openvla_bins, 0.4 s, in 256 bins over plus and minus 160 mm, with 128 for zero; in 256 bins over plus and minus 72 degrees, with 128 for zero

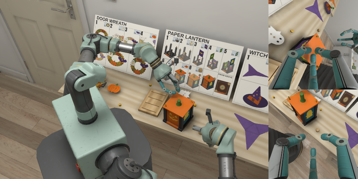R 311 182 1343, -6 4 100, 96 29 5, 50, tips 0 -33 147, 29 17 147, -29 17 147. L 208 2 1520, 61 78 9, 42 -23 -88, 13, tips 0 15 146, 12 -7 147, -12 -7 146. Base. Camera 1312, -8 -67 -74

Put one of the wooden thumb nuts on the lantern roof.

134 130 173 104 136 138 91 128 128 128 128 128 128 128 128 128 128 129 132 125 135 126 23 128 128 128 128 128 128 128 128 128 128 128 128
